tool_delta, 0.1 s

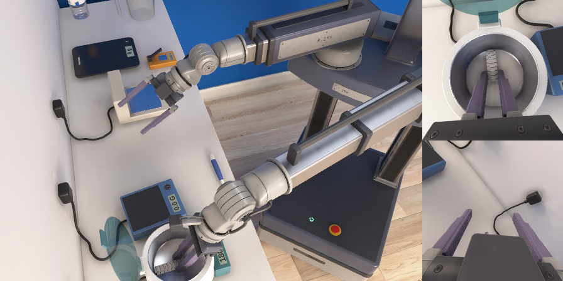R -207 750 673, -78 54 -31, -62 -57 54, 80. L -74 826 313, -48 87 -15, -29 0 96, 19. Camera 1681, 0 78 62, 100 1 0

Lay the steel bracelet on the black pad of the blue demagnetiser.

R500500500 L500500500500500500481
